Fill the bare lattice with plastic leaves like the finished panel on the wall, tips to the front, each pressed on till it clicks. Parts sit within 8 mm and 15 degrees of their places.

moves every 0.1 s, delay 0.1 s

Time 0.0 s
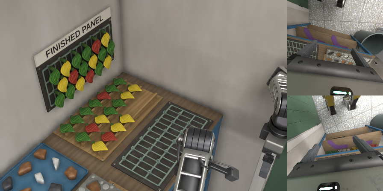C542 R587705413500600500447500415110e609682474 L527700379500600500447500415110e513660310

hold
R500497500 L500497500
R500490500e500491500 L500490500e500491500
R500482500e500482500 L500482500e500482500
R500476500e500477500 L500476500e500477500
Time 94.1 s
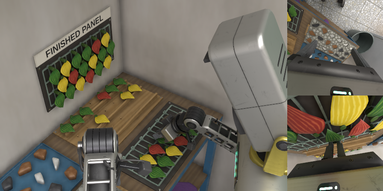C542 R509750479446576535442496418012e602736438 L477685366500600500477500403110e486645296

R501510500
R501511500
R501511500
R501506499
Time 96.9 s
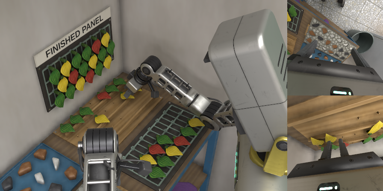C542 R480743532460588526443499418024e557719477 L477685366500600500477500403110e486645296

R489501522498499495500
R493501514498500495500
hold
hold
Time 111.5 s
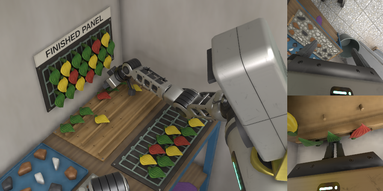C542 R456751553444574538444500417010e537712480 L483685339500600500504500400110e510645274

R508484494
R517479488
R527478481
R536485475
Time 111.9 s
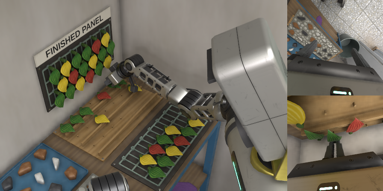C542 R461743549444574538444500417009e546716479 L483685339500600500504500400110e510645274

R541494470499500501500e540526482
R544500468
R544502468
R544502469
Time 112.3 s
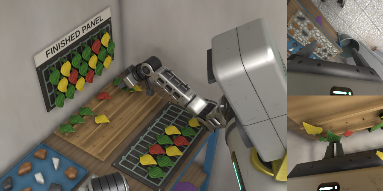C542 R478740536444574538444500417009e563727471 L483685339500600500504500400110e510645274

R544502469499501500500
R544502468
R544503468499500500500
R544503468
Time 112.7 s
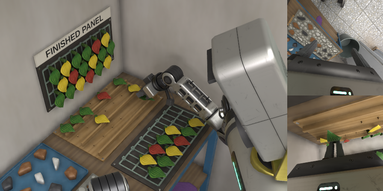C542 R497741522444574538443499418009e580731458 L483685339500600500504500400110e510645274

R544503469499500500500
R543502469
R540503470499500500500
R533506476
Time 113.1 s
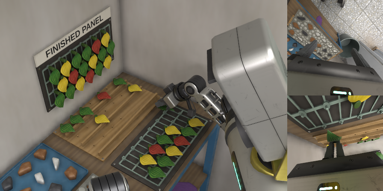C542 R516742509444574537443498418009e596731441 L483685339500600500504500400110e510645274

R525510482499500500500e518494467
R514513490
R505513496
R501508499
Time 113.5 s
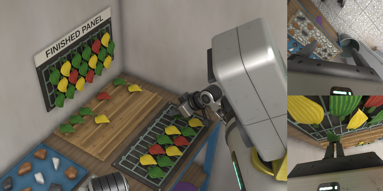C542 R525746502444574537443497418009e601729431 L483685339500600500504500400110e510645274

hold
hold
R500502500
R500504499
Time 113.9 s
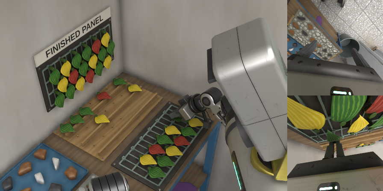C542 R525747502444574536443497418009e601729431 L483685339500600500504500400110e510645274

R500506499
R500507500
hold
hold
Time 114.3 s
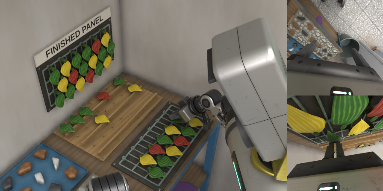C542 R525749502444574537443497418009e601729430 L483685339500600500504500400110e510645274

hold
R500501500500500500506
hold
R500501500500500500492
R500505500
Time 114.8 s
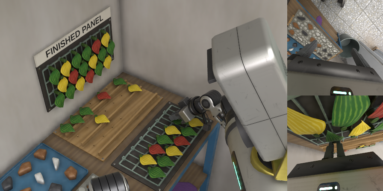C542 R525750502444574536443497418011e601729429 L483685339500600500504500400110e510645274

R500509500e505497500
R500510500e508495502
R501511500e508496503
R501506500
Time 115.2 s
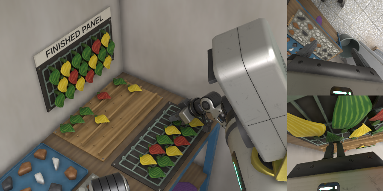C542 R525751502443573538443498418011e604727430 L483685339500600500504500400110e510645274

R500500500
R500499500
hold
hold
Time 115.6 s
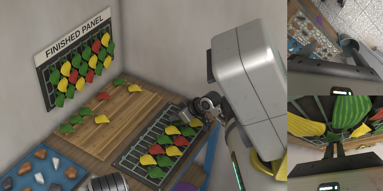C542 R525751502444574537443498418011e604727431 L483685339500600500504500400110e510645274

hold
R500498500500500501513
hold
hold
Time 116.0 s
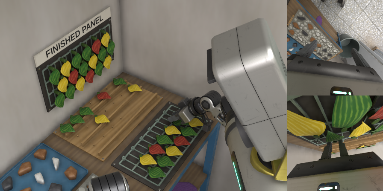C542 R525750502443574537443497418024e604727431 L483685339500600500504500400110e510645274

hold
R500500500
R496494503
R491488507
R481483516
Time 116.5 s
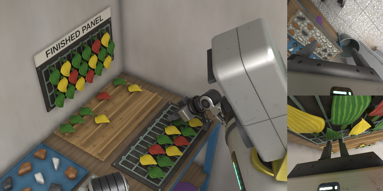C542 R523748503443574537443497418024e603728434 L483685339500600500504500400110e510645274

R472482525
R466488533
R464495538500500499500
R463498540
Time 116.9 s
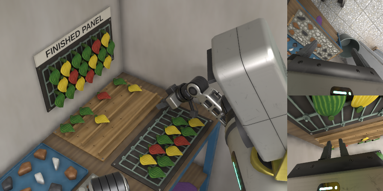C542 R509743517444574536443497418024e591730453 L483685339500600500504500400110e510645274

R463499540501500500500
R463500540
R463501540501500500500
R463501540
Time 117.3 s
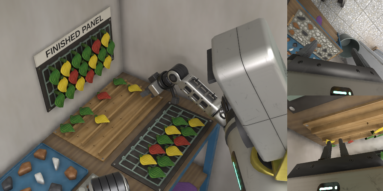C542 R494743534444574537443498418024e576726469 L483685339500600500504500400110e510645274

R463500540
R464500538501499500500
R465501536
R470501532501500500500
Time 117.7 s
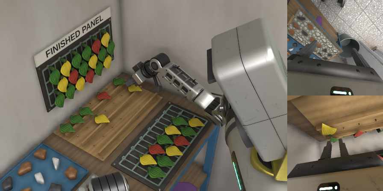C542 R478743551444574537444499417024e559718481 L483685339500600500504500400110e510645274

R476500526
R483501518501500500500
R489501511
R495501505
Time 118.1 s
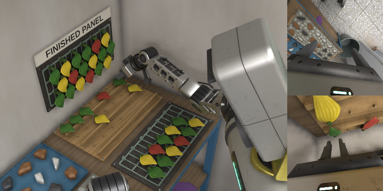C542 R471743560444574538444500417024e550710486 L483685339500600500504500400110e510645274

hold
hold
hold
hold
R497504501
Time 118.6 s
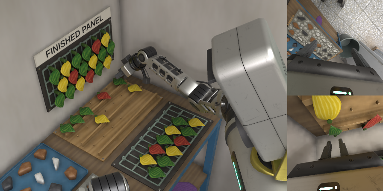C542 R470743560444574538444500417024e549710486 L483685339500600500504500400110e510645274

R494508503
R490512506
R488516508
R488515507
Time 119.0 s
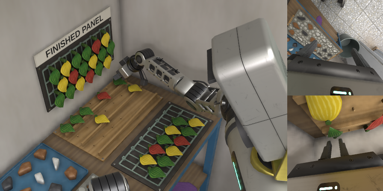C542 R467748562444574538444500417024e544708486 L483685339500600500504500400110e510645274

R490512506500500500496
R493508504
R496506502500500500496
hold
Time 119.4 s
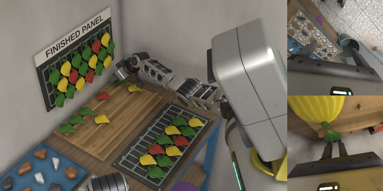C542 R463752564444574538444500417017e538704486 L483685339500600500504500400110e510645274

R500501500500500500496
R500500500
R500500500500500500497
hold
R500500500500500500497
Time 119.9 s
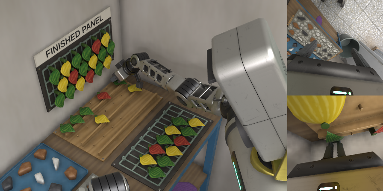C542 R463752564444574538444500417012e537704486 L483685339500600500504500400110e510645274

R500500500500500500497
R500500500500500500497
hold
R500499500500500500497
R500496500
R500491499
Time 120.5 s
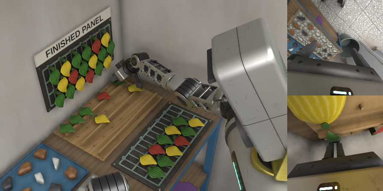C542 R463752564444574538444500417010e538704486 L483685339500600500504500400110e510645274

R503487497
R508484494500500500500
R518480488
R527477481
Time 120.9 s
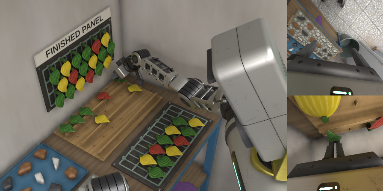C542 R466746562444574538444500417009e545708487 L483685339500600500504500400110e510645274

R536485474
R541494470e544527482
R544501469499500500500
R545502469
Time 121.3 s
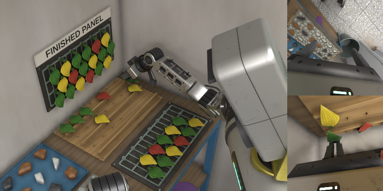C542 R481740551444574538444500417009e564719480 L483685339500600500504500400110e510645274

R545502469499501500500
R544502469499501501500
R544502468
R544503468498500500500
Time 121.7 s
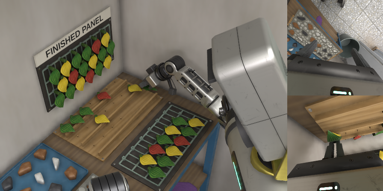C542 R500741537444574538443499418009e582726467 L483685339500600500504500400110e510645274

R544503468
R544503468
R543503469499500500500
R540503471
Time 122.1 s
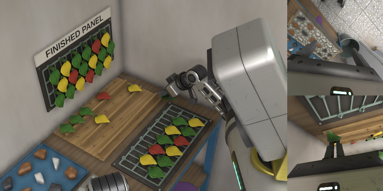C542 R519742523444574537443498418009e597727452 L483685339500600500504500400110e510645274

R533508476499500501500
R524513482
R513514490
R504513496499500500500
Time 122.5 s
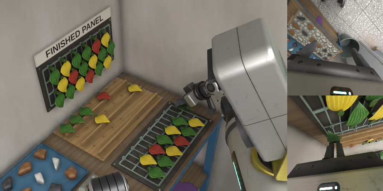C542 R532745514444574537442496418009e605726439 L483685339500600500504500400110e510645274

hold
R500503500
hold
R500500500500500500506
hold
